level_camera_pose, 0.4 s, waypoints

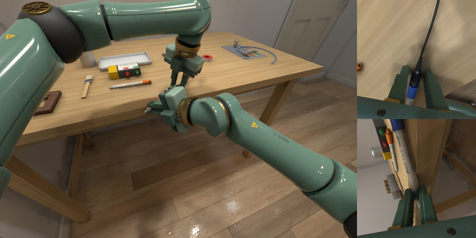R -74 266 339, -76 34 56, 30 94 -18, 11. L -3 255 453, -20 97 17, 79 26 -55, 25. Camera 274, 0 68 74, 100 0 0
R481566335424534556530594482011 L499564363480597517579526445025

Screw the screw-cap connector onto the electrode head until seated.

R481567335424535556530594482000 L498564364501600502582501443008
